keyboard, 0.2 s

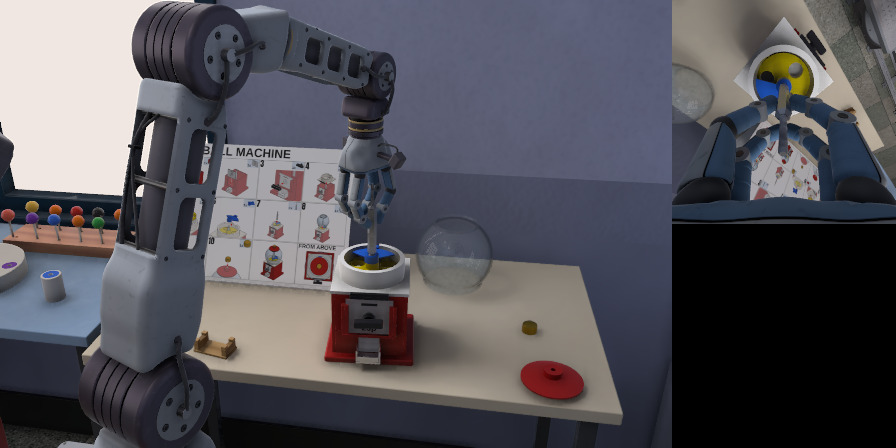R 46 474 1092, 0 100 0, -76 0 -65, 10, tips 18 -13 146, 18 13 146, -18 6 143, -18 -5 143. Base. Camera 728, -1 41 91, 100 1 0

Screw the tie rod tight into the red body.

> d4 r1 w2 e14 x10 thumb 0 1 0 index 0 -1 -1 middle 0 -1 -1
